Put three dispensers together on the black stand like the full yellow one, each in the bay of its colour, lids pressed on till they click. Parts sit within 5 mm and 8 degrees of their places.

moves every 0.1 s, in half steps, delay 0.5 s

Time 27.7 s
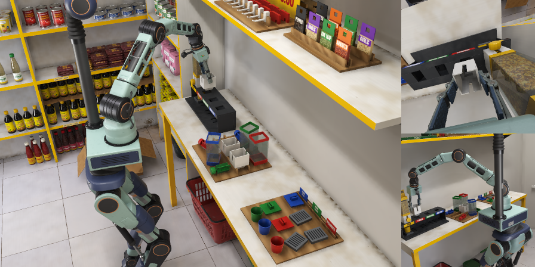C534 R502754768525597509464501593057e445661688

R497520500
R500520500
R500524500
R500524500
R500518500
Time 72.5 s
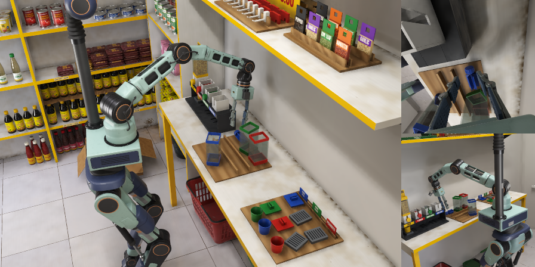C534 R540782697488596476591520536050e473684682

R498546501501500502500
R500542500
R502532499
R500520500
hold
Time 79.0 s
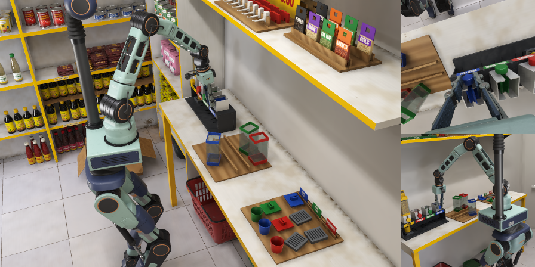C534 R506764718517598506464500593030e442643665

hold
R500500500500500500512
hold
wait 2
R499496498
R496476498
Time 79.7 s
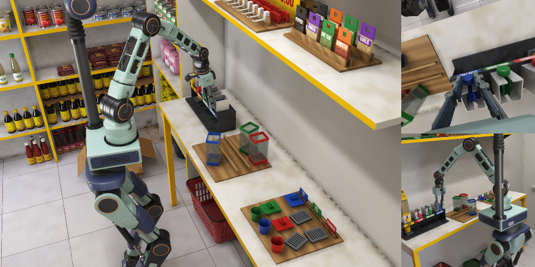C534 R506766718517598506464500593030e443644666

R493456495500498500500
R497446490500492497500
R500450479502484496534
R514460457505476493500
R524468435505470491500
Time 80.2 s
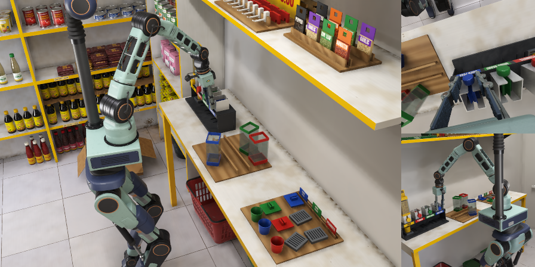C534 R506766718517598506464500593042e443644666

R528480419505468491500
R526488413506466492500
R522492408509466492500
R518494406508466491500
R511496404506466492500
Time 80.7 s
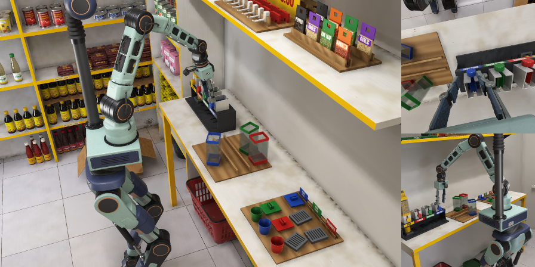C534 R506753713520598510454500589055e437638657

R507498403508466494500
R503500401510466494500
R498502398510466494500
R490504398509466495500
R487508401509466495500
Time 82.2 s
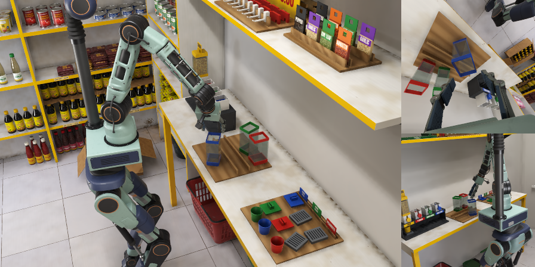C534 R508756643511586549402501522076e439634622

R503546497498500501500
R502544499
R499538498
R499528498
R499514498
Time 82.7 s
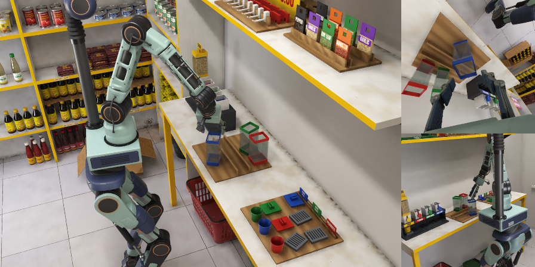C534 R508757642511586549402501520076e442635622

R500504500
hold
R500500500500500500476
hold
hold
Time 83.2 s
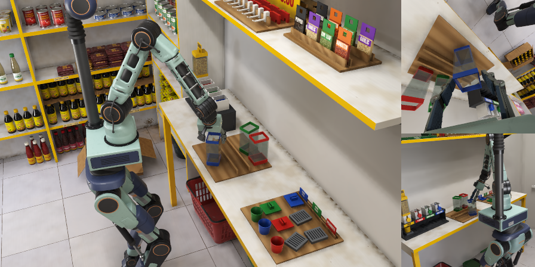C534 R509769641510587548402500520076e450639619

hold
hold
hold
R500494500499500498494
R500482500
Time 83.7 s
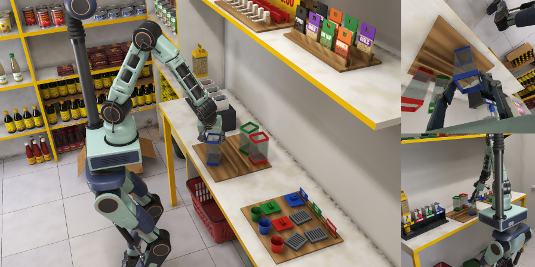C534 R509770641510587548402500520060e450639619

R498472501500500500500
R500466500
R502472499
R500484500
hold
hold
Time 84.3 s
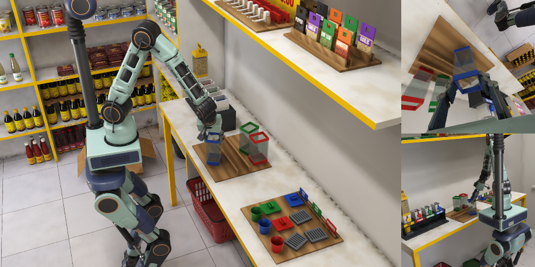C534 R509769641511587548402501520057e448638620

R506480510500508500500
R513458525500516500500
R518446550500522500500
R527444569500524500500
R530446579500526500500
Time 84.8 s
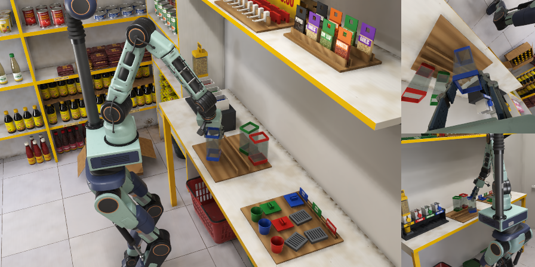C534 R509763641511587548402501520057e444636621

R528448583502526499500
R525450586502526499500
R524450584502528499500
R522450589503528500500
R516452588503528500500
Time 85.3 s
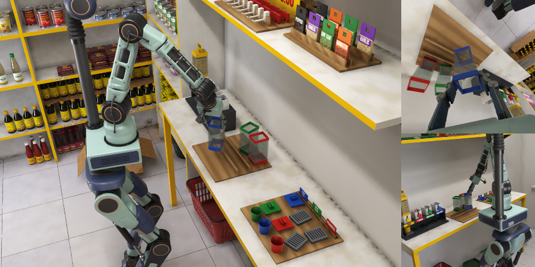C534 R513752651517587546406501534057e436633626

R512454589500530500500
R509454589500532500500
R505454590502532499500
R499458589502530499500
R492464593502532499500
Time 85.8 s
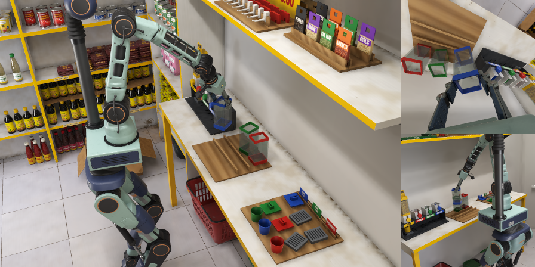C534 R519740672528587541416501555057e427631632

R487474597503534500500
R485488591502532499500
R483498582502532499500
R485512557502526499500
R492522531503520500500
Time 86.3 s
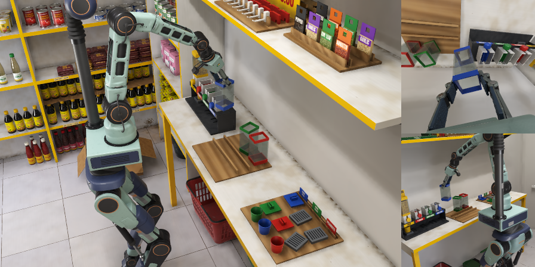C534 R522726699539587531436501577057e425631637

R498516510503510500500
R498506501
hold
hold
R499502498
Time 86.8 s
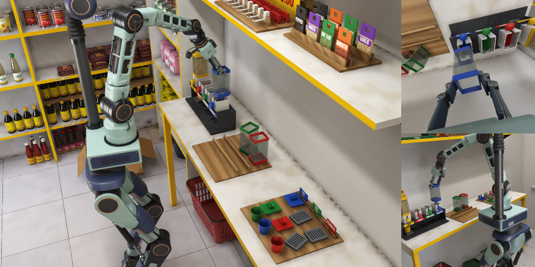C534 R518723720546587520459501591057e429633648

R499506498500502500500
R499512498
R499516498
R500516500
R500514500
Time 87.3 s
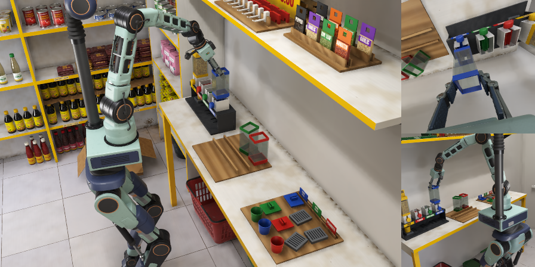C534 R517726723547586518465500594057e430634650

R500508500
hold
R500502500
hold
R500502500500500500512
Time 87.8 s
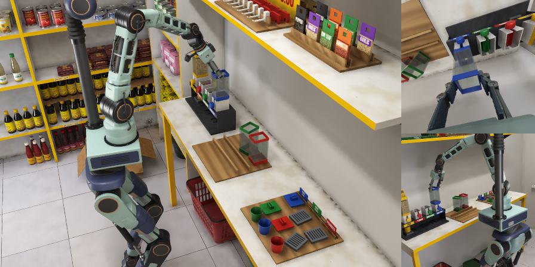C534 R517730722547586517465500594057e430634651

hold
hold
hold
R497496500
R489478496
R478456490
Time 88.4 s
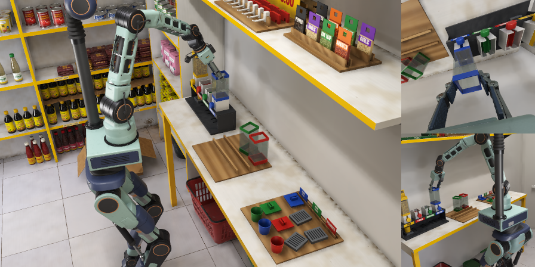C534 R517731722547586518466500594060e431634651

R472444485
R476446481498498501497
R496460464498494504500
R519476442497490505500
R539494423498488507500
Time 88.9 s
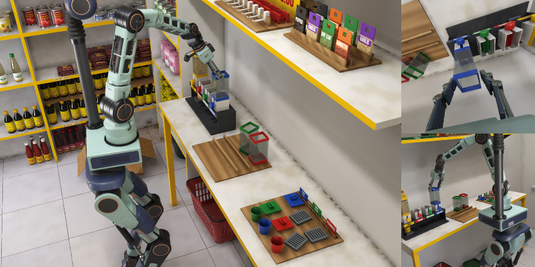C534 R516729722547586518466500594069e429634650

R551510415498488507500
R559526414497488505500
R557538418497488505500
R558548420497486505500
R558554423497486505500
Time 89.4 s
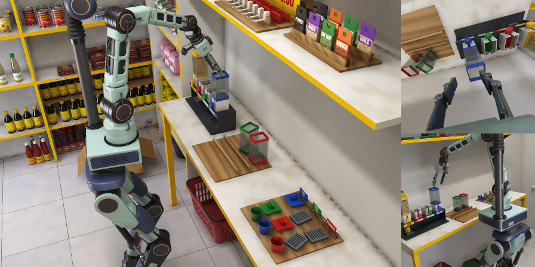C534 R514717713545587518462500592066e423631641

R558556426495488504500
R555558428495488504500
R553562429495488504500
R553564432495488504500
R550568435495488504500
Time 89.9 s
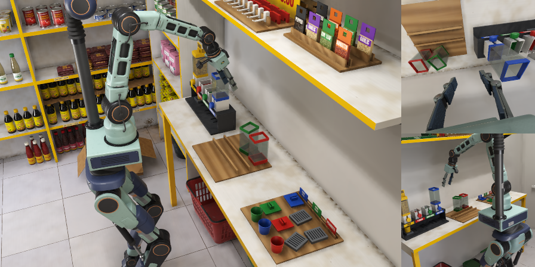C534 R530726689537591522450500586066e429631639

R545570441495488504500
R532564457497490503500
R518552475497492503500
R507530489
hold
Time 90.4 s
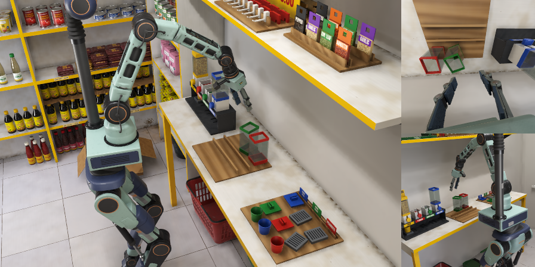C534 R545743669530593522440500580066e446637637

hold
hold
R500518506500502497500
R498538510
R496548508502500499500
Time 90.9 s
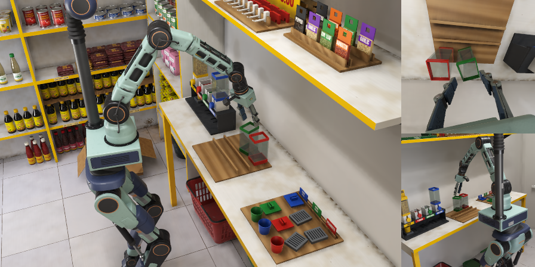C534 R551756661525594522434500576066e459644634

R498548501
R499540498
R500528500
R500514500
R500504500
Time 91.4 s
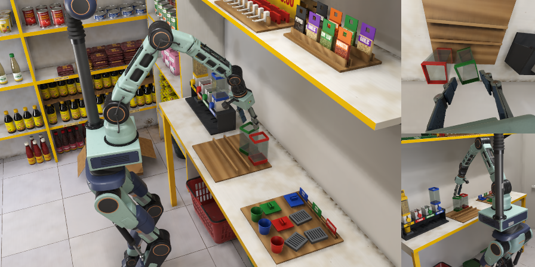C534 R550761662527594521435501576066e460645635

R500500500
R500500500500500500486
R500500500
hold
hold
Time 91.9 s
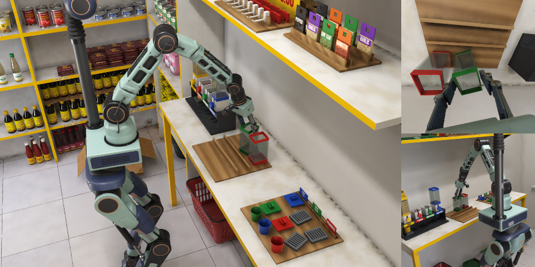C534 R550769662527594522435501576066e465648634

hold
R500500500500500500494
R500494500
R500482500
R500470500
R500464500
R500472500
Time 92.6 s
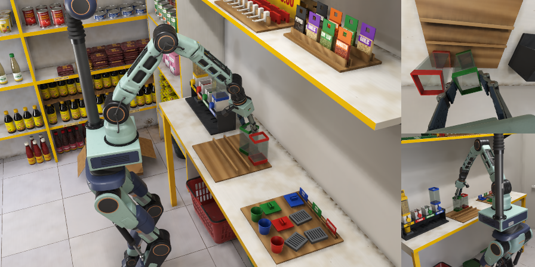C534 R550769662527594522435501576057e465648634

R502484499
hold
R500500500
hold
hold
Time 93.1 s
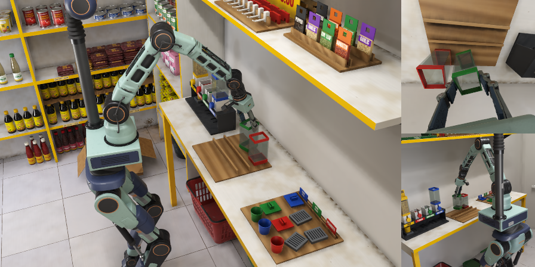C534 R550764662527594522435501576057e462646634

R499480514500502500500
R499460533500506500500
R496448561500508500500
R494450580500506500500
R495452590500506500500
R493454595500508500500
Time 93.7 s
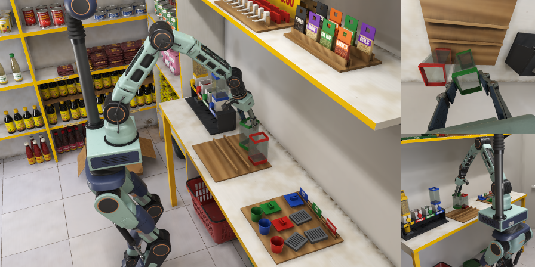C534 R550762662527594522435501576057e461645634

R495456593500508500500
R494458596500508500500
R492460596500508500500e487508550
R489462596502506499500
R487462597502506499500
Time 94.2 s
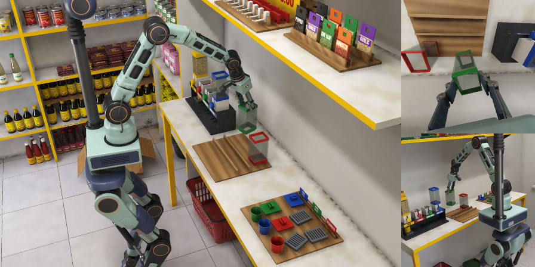C534 R549749682528594520440501580057e456643643

R486462595502508499500
R480464595500508500500
R475466594500508500500
R469468594502508499500
R465468592502508499500
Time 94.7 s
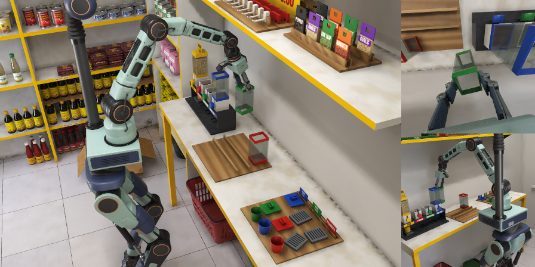C534 R547738708529594518446500584057e452644656

R457468589502508499500
R448474578502508499500
R430482554500508500500
R415488530500508500500
R409492503501508502500
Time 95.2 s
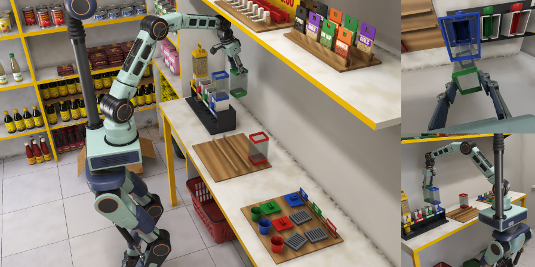C534 R541729731530594516452501588057e451649668

R412496485501508502500
R432508478500508500500
R457518484498506501500
R481516493
hold
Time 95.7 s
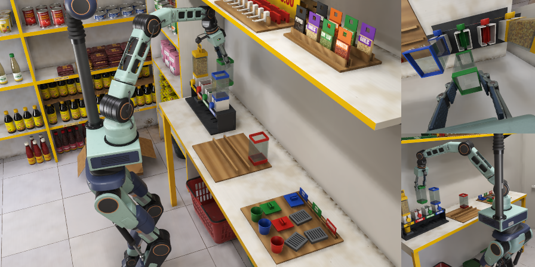C534 R525724749532594514459500591057e442649675

R502498499500500500500
hold
R500500500
R499506498
R499510498
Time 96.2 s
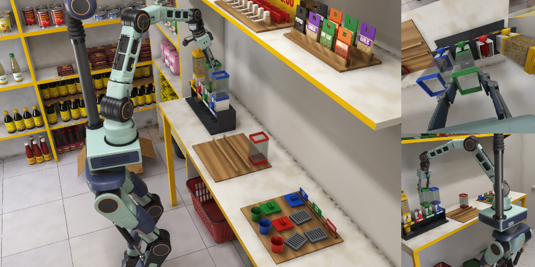C534 R509726745532594512465500594057e432642670

R499514498502500499500
R500516500
R500516500
R500514500
R500510500
hold
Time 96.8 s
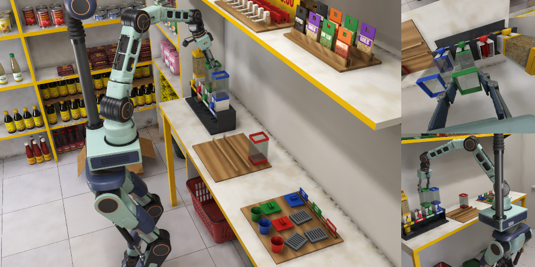C534 R509727745532594512465500594057e432642670

hold
hold
R500502500500500500512
hold
hold
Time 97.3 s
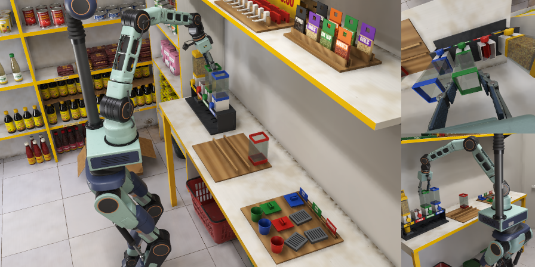C534 R509730745533594513465500594057e432642671

hold
R496486498
R488462495
R481446490
R480444483
R486458462500500497507
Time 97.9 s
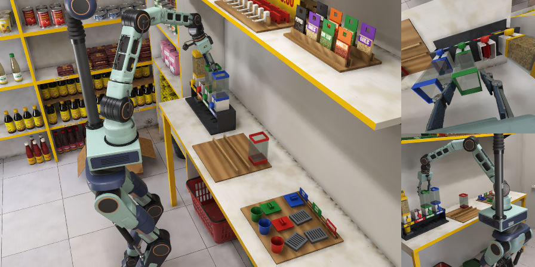C534 R509731745533594513465500594069e432643671

R493472430
R506484404502500496500
R519492395502500496500
R532498398500500497500
R544500397500500497500
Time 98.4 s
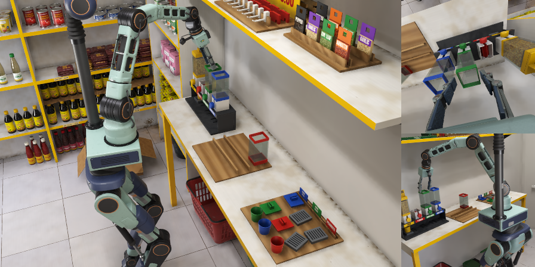C534 R506721743533593513465500594069e429639666

R553504401500500497500
R556510406500500497500
R559520409500500497500
R559530411500500497500
R559538411500500494500
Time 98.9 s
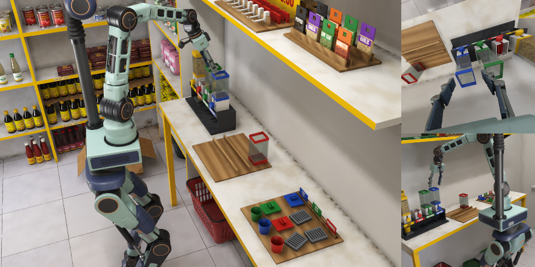C534 R509717719537592514465500594076e423632648

R556544417
R557548418502500496500
R557548418502500496500
R556550417500500494500
R557550418e548514507
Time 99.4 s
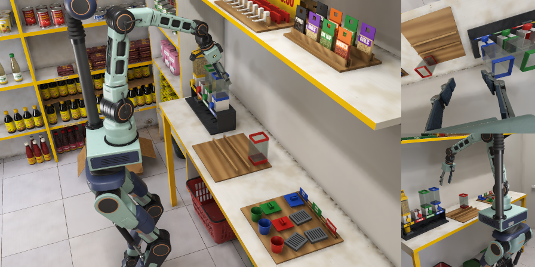C534 R522720695539591516464500593076e423631641

R557550421500500497500e555516503
R557552421502500496500e560520491
R555554420500500494500
R552556422500498494500
R544554437
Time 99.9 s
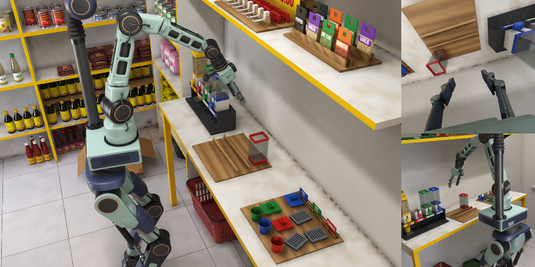C534 R539734670543589517464500593076e432633641

R531552456502500496500
R515538477
R505516491
hold
hold
